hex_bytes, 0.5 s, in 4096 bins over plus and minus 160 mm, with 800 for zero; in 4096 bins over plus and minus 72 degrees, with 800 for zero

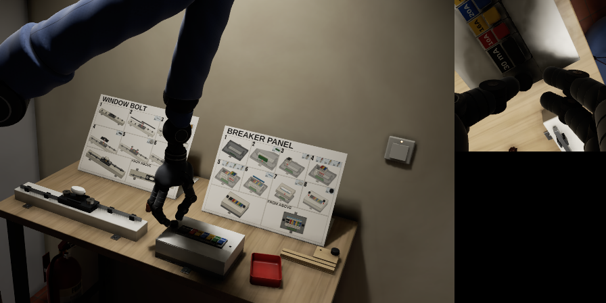R -91 722 1167, 0 100 1, -83 0 -55, 23, tips 0 -23 176, 15 23 178, -15 22 178. Base. Camera 829, 4 40 92, 100 -9 0

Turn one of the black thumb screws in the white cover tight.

7F586887E80680E848DB48007DC81480080480C800814814800800800
